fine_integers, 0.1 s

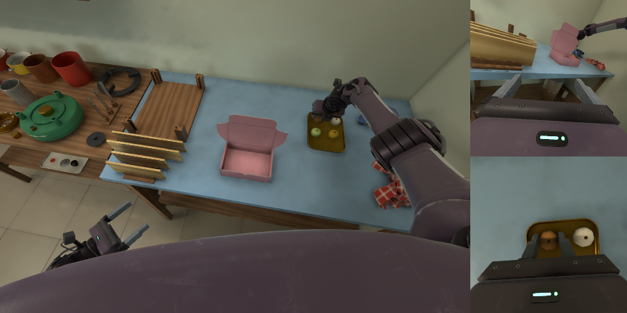R 675 -436 21, 37 -11 -92, -28 -96 0, 39. L 320 289 52, 65 -76 -7, -72 -64 26, 110. Base. Camera 121 -7 720, 49 -5 -87, -11 -99 0
67518,-43645,2073,29975,-4288,5976,3891,31996,28866,5228,17973,-5559,14792,11000,0,0,0

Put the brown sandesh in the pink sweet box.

67514,-43635,2693,29976,-4286,5965,3392,32023,28862,5216,17967,-5563,14800,11000,15,2,0
